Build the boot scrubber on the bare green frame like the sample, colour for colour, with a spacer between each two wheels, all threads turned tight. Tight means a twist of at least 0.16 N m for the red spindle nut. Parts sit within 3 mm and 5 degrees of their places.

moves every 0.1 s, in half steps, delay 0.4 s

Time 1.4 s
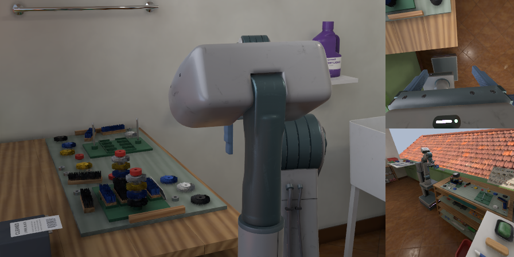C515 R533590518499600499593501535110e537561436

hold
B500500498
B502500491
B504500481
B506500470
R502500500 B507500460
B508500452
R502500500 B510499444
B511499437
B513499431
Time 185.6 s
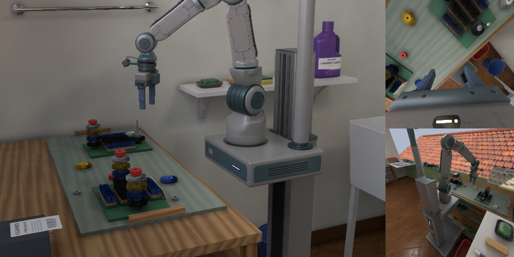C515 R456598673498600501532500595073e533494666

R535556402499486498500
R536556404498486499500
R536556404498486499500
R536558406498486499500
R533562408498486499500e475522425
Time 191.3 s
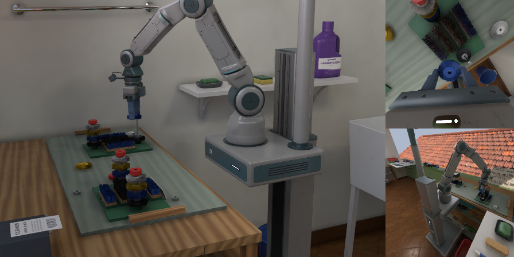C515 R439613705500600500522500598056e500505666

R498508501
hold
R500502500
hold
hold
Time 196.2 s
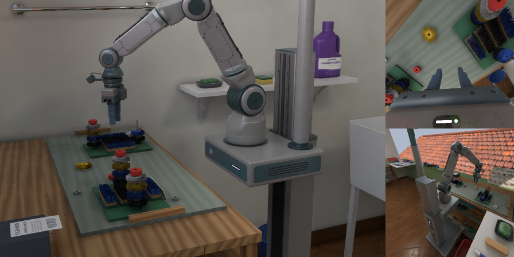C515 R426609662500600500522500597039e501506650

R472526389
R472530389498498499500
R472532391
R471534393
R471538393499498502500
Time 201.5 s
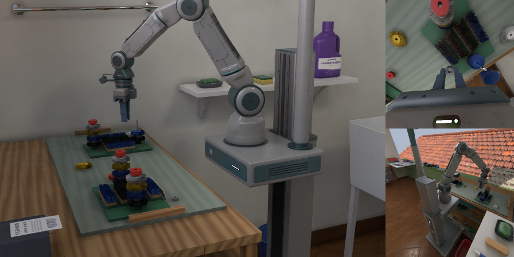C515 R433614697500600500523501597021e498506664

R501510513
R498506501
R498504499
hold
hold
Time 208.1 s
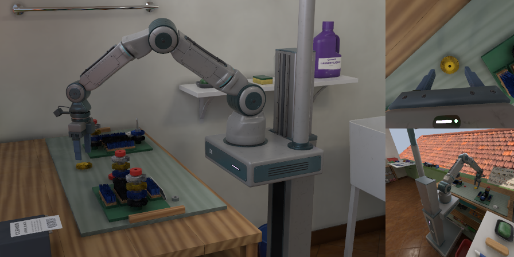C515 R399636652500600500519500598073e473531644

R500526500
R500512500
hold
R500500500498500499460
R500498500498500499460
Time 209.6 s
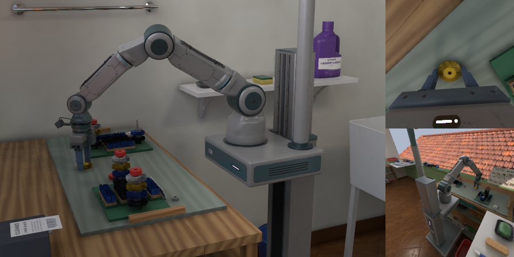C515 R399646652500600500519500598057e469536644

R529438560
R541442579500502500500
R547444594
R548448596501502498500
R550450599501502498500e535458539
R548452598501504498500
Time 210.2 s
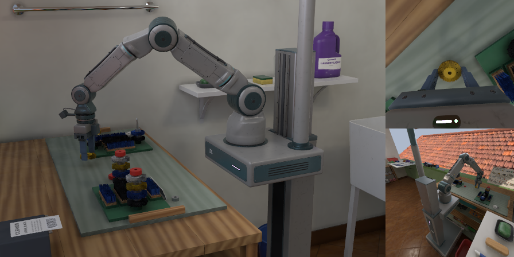C515 R403638660500600500519500598058e473530647

R550452597
R550454599
R549456600500502500500
R549456600
R552460599501504498500
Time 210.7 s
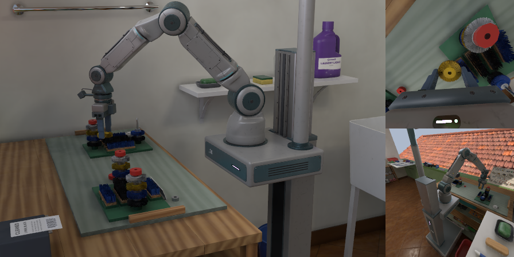C515 R415625684500600500522500598057e483517657

R548464596
R541482579
R529496560
R514508531
R503510511
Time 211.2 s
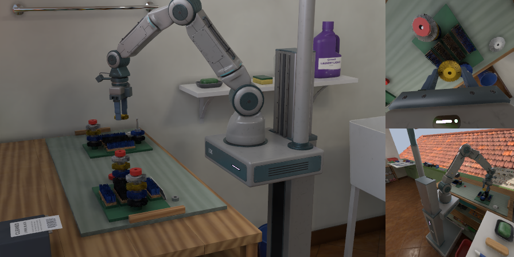C515 R428614708500600500524500597057e491510668

R498508499
R498506499
hold
hold
hold
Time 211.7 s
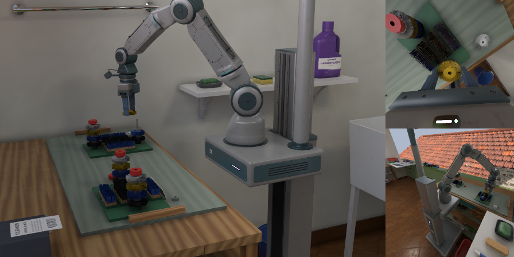C515 R433614719501600500524500597057e493509674

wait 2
R518500496
R533500492
R540502490
R534504491
R522508496
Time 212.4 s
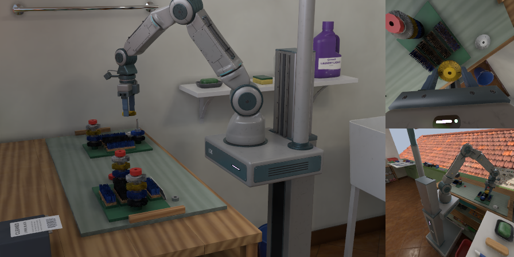C515 R433614719500600500524500597057e493509674

R511508499
R504510501
R500512500
R500516500
R501518498
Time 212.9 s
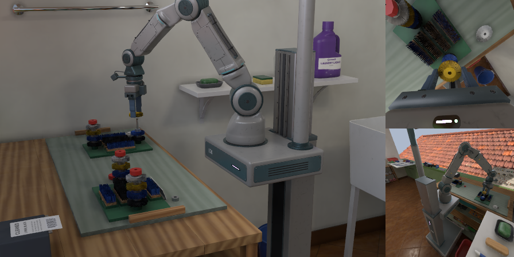C515 R440615717500600500524500597057e498506673

R501514498
R500506500
hold
hold
hold
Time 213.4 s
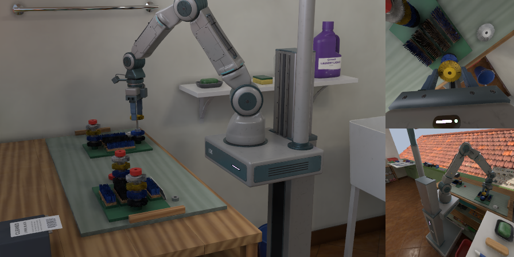C515 R441619717501600500524500597057e496507673

R500520500
R500540500
R500548500
R500538500500500500511
R500522500
hold
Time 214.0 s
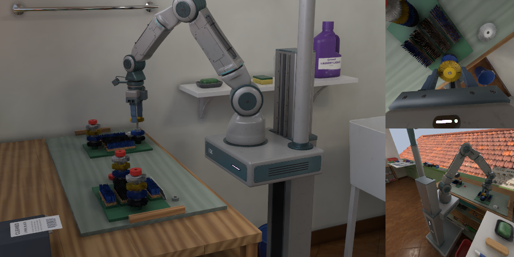C515 R441622717501600500524500597057e495508674

hold
hold
hold
hold
R501470498
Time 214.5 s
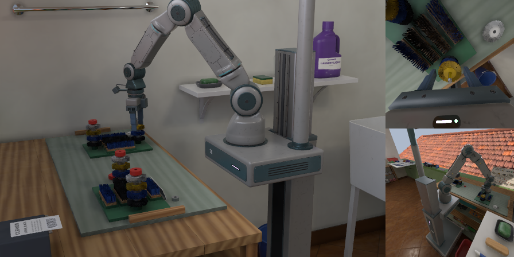C515 R441628717501600500524500597068e491511675

R503440490500500500497
R512422462499498502500
R523428432500494500491
R530450405500490500500
R533472393500490500489
R535490387500488500500
R535498385498488499494
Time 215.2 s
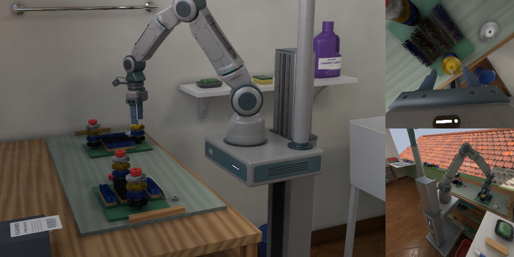C515 R442619714500600500524500597065e497506672

R536506383498488499500
R536510383500488500500
R536512383500486500500
R535514385500486500500
R535516385498486499500
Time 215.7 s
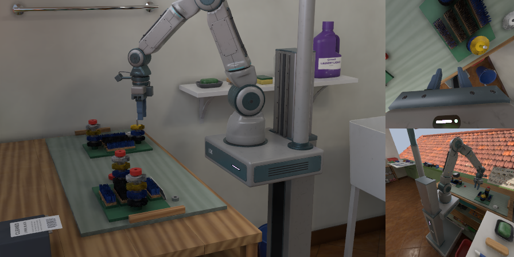C515 R449612691500600500515500599039e514499665

R535518385498486499500
R535518385498486499500
R535518385498486499500
R535520385498486499500
R535522385500486500500
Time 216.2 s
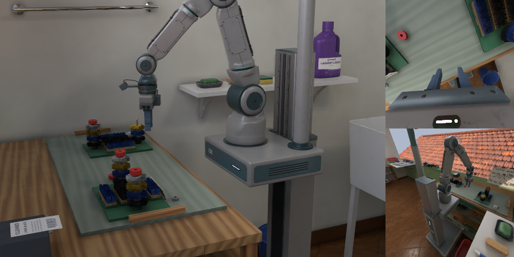C515 R458615659500600500503500600039e522496660

R537522386500486500500
R535522385498488499500
R535524385498488499500
R535524387498488499500
R537526388500488500500e495522434
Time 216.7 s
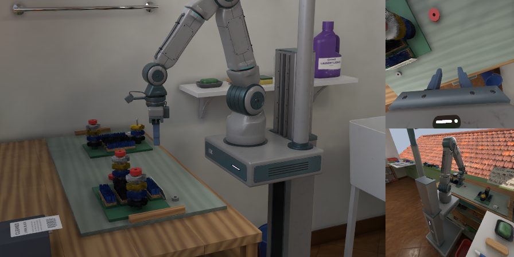C515 R467620630500600500491500600039e523497653

R537526388500488500500
R537530388498488499500
R533532393498490499500
R527534416
R519532439
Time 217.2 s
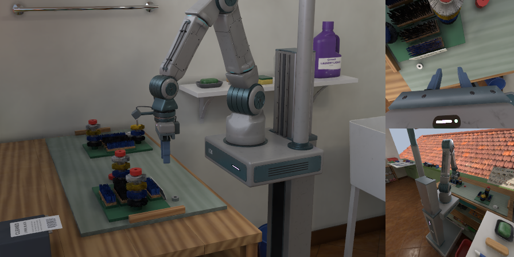C515 R476626602500600500480500598039e520501639

R508522469
R499512489
hold
R498502501
hold
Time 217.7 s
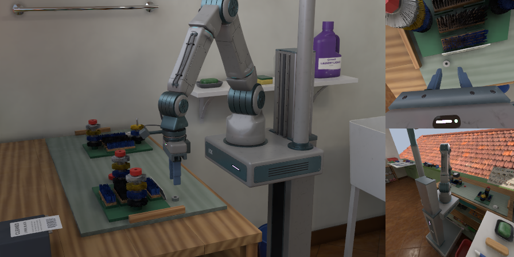C515 R483634578500600501474500597039e519509623

hold
R499522502
R499544502500498500500
R499556502
R498548499
R500528500
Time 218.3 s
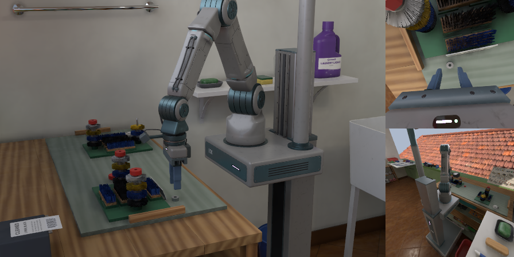C515 R483636577500600500474500597039e518510621

hold
hold
R499498502499500502461
hold
R500500500
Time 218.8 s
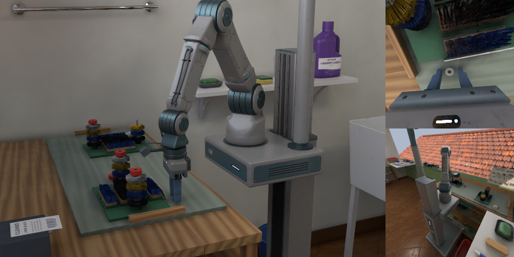C515 R483646577500600500473500596039e514515616

hold
hold
hold
R493482517
R488464538
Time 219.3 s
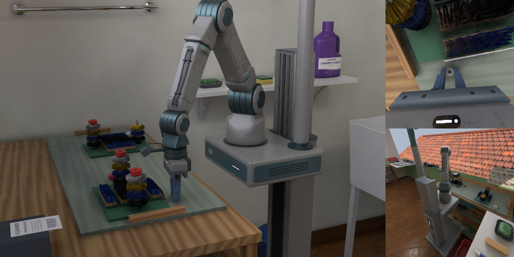C515 R483646577500600500473500596020e514515616

R477456568500504500500
R471460592501508498500
R465466605501510498500
R464468608500512500500
R464470610502512501500
R464472608502512501500
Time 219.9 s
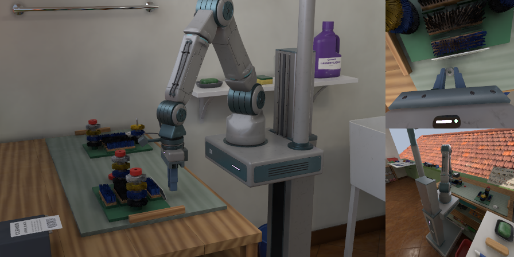C515 R480640586499600500475500597020e515511622

R462472608502512501500
R464474610500514500500
R464474610500514500500
R464474610500514500500
R464474608502514501500
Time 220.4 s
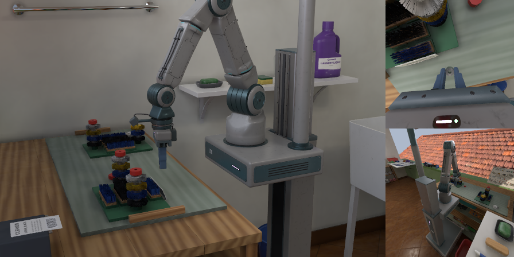C515 R471632613500600500484500599020e515503639

R464476608502514501500
R464476608502514499500
R464476610502514499500
R464474608502514501500
R464476608500514500500
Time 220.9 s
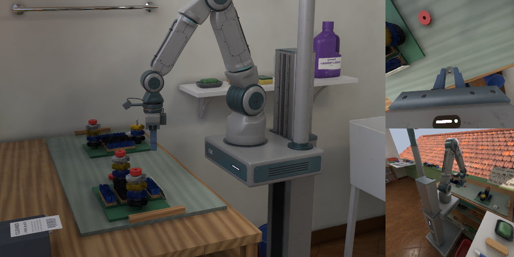C515 R462626641499600499496501600020e517499652

R464476610500512500500
R464478610500512500500
R464478610502512501500
R464478608502512501500
R464478608502512501500
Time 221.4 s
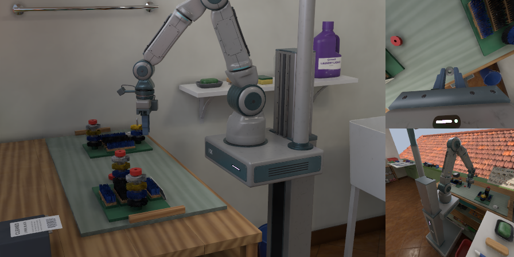C515 R454619668500600499508501600020e516498661

R464480608500512500500
R464484610500512500500
R465488606502510501500
R472498588502506501500
R481506561
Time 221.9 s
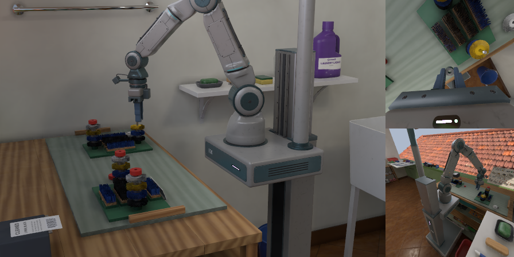C515 R445614695500600500519500598020e509500667

R489510532
R492510512
hold
R498504499
hold
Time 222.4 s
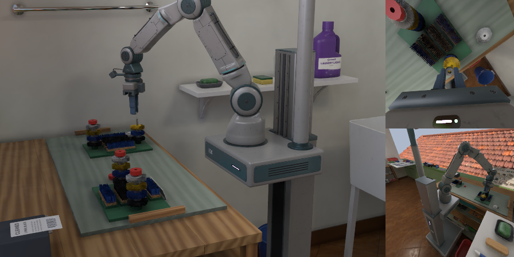C515 R438613717500600500524500597020e499505675

hold
hold
R500500500
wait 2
R511502497
R522506494
R522508496
R513508497
R504510499
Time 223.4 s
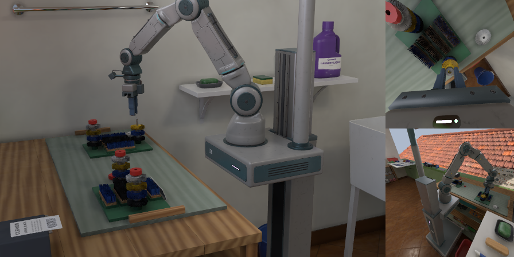C515 R437614717499600500524500597020e498507675

R500512500
R500516500
R500518500
R500514500
R500506500
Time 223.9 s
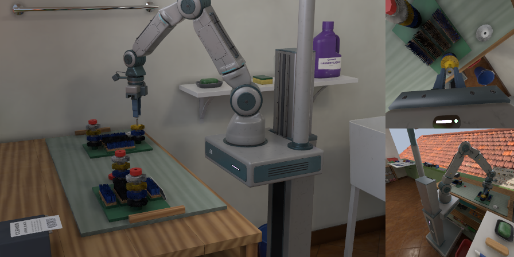C515 R441616716499600500524500597020e499506675

hold
hold
R500520500
R500538500500500500512
R500534500
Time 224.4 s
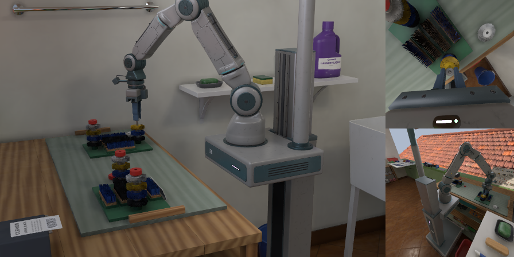C515 R441619717499600500524500597020e497507676

R500514500
hold
hold
hold
R499474502
R498448508500502500505
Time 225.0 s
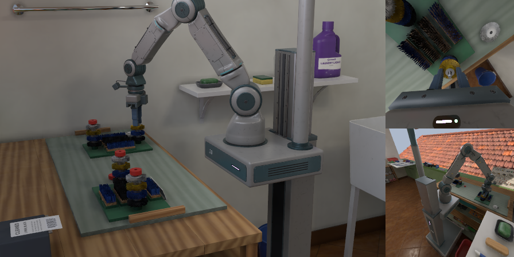C515 R441625717500600500524500597032e495509677

R489438532500506500500
R481452561500510500512
R472488586500514500500
R470524595500514500514
R470550595501514498500e431558549
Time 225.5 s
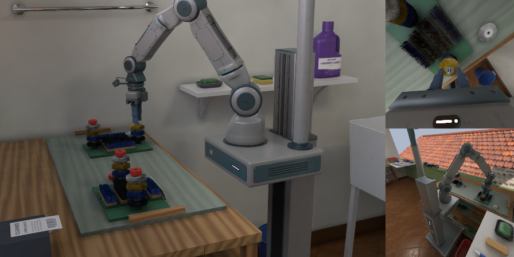C515 R441622717499600500524500597032e497507676

R470558594500514500510e434562552
R472562588500512500500
R475564582500512500500
R481560561500508500500
R488550538502506501500
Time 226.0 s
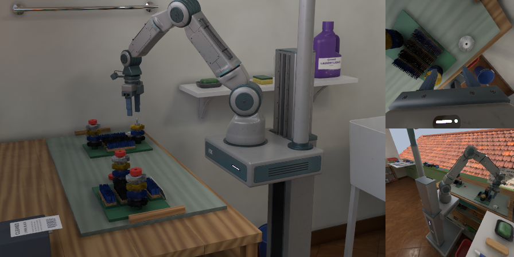C515 R435619737500600500535500594062e489514685

R493532517
R496516505
R498506501499500502500
hold
hold
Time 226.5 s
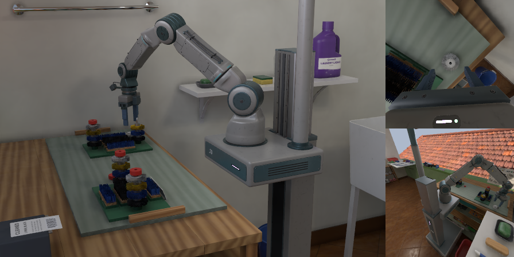C515 R429634755501600499543500590072e477529697

hold
R501522498
R501544496
R501554496
R501546498
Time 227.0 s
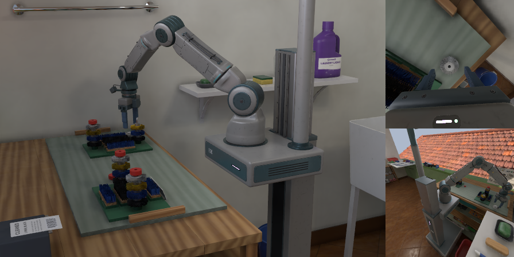C515 R429636755500600500543500590072e476530698

R502526501
R500512500
R500500500
R501500498500500500460
R500498500500500500460
